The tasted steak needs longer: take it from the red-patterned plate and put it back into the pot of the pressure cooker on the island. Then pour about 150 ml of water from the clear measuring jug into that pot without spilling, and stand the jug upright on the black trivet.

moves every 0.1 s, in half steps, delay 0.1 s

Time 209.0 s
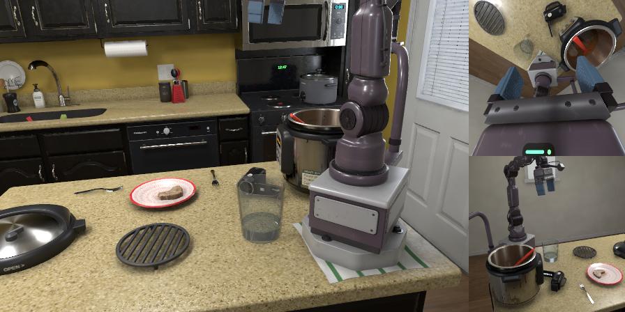C520 R521495498487599505555503583094e568470437

hold
R492512500
R480530502500498500500
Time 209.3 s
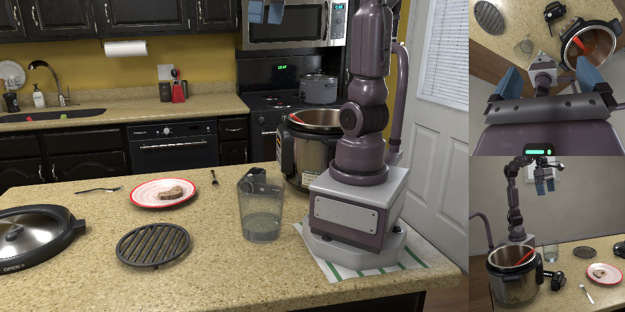C520 R521496498487599505555503583094e568470437

R461554503501492502500
R443578507504486505500
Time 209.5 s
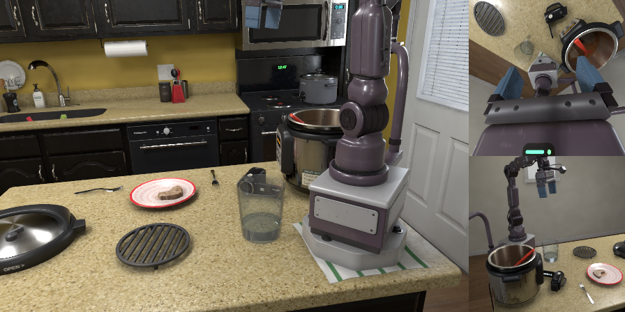C520 R518500498487599505554503584094e568470437

R429596507507474510500
R420606505509460516500
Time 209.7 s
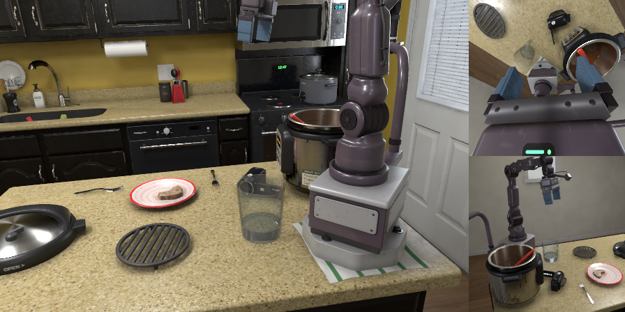C520 R510512499483598506546502589094e566470439

R418610506508452520500
R418610506506448521500
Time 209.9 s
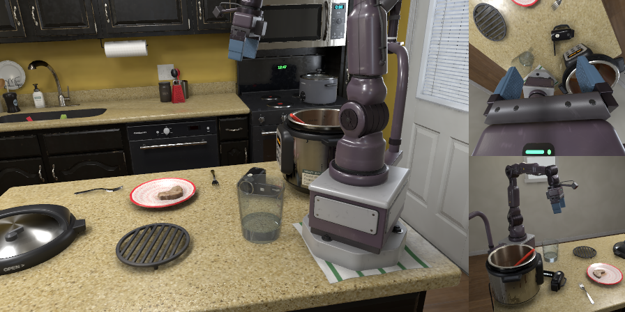C520 R501523500476597505529502596094e564471443

R416610506505446524500
R416608504503446524500
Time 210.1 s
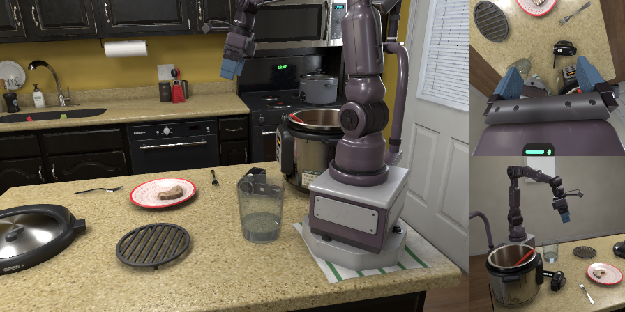C520 R494532500470595502515502599094e562471445

R418608504501446525500
R418610504499446525500
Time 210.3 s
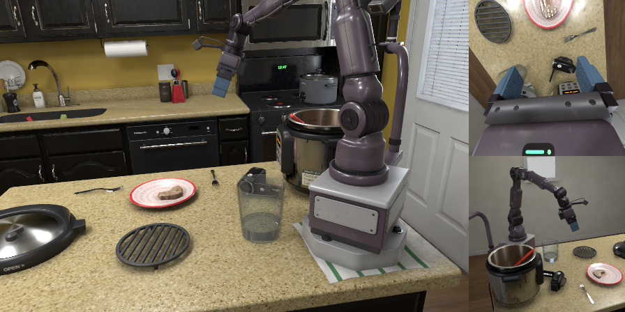C520 R483546501460591494490502599094e555474457

R420610503497448524500e451558609
R419608501494448523500
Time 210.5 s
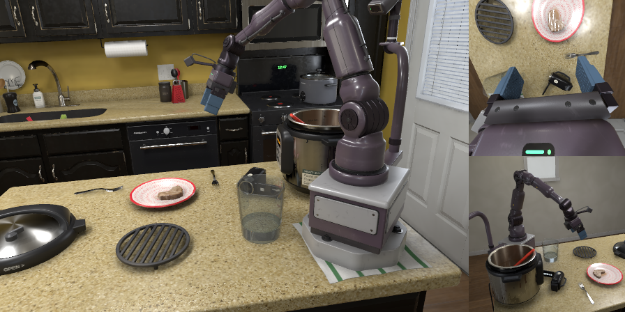C520 R475558501454588485471501596094e549480468

R420608503492450523500
R420608503492452521500
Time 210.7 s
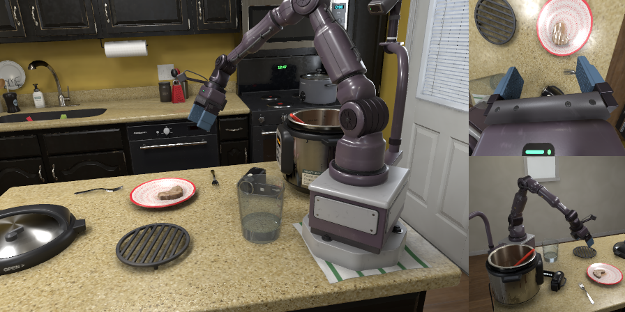C520 R468567501452585476458501591094e547484474

R424604504493462517500
R430600504495474510500
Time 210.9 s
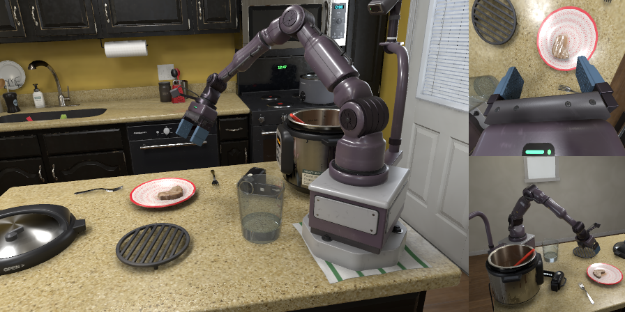C520 R458581502451580464441501581094e537502489

R443582505497486505500
R458560506
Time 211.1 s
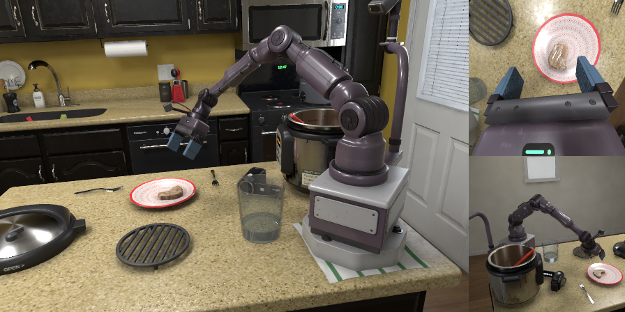C520 R453589502452578460437501577094e534507491

R475534506501500502500
R490514503501500502500
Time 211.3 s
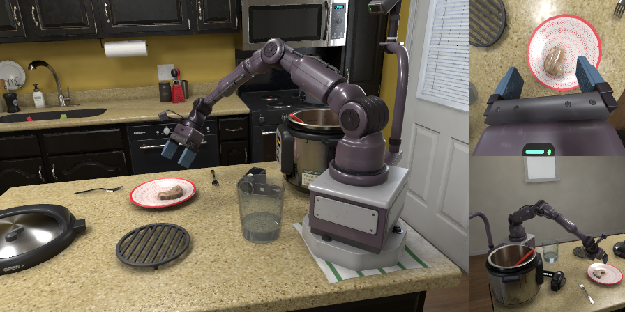C520 R449594502452578459436501577094e529515492

hold
hold
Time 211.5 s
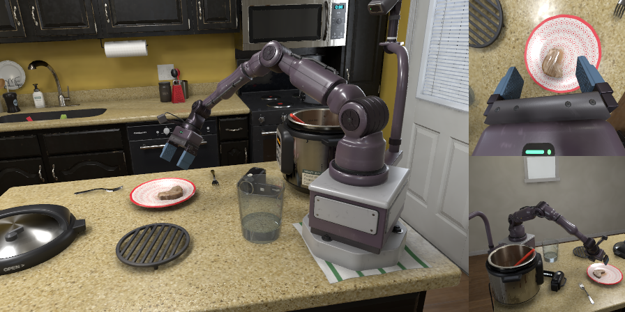C520 R449595502452578459436500577094e528517493

R500502500500500500466
R494520495499500498500
R486544489500500494500
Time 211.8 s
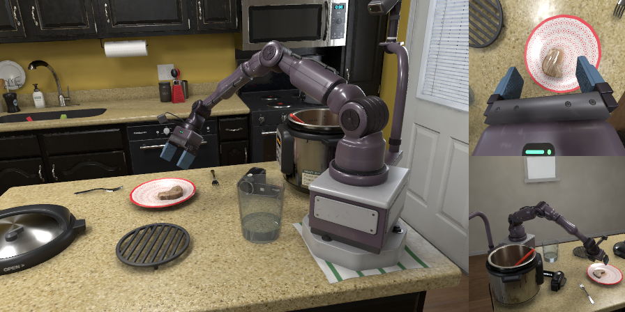C520 R449595502452578459436500577093e528517493

R481566485500500492500
R480578483500500492500
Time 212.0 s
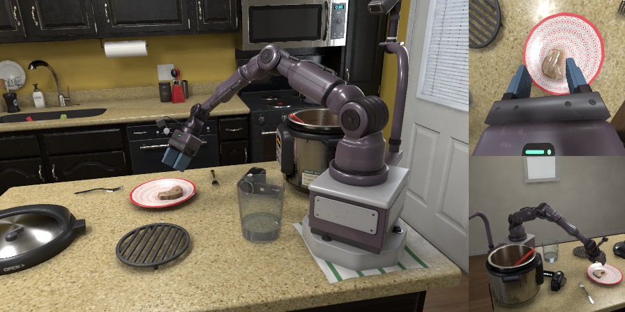C520 R447601501454579459436502576060e524523492

R485578486500500494500
R488566489
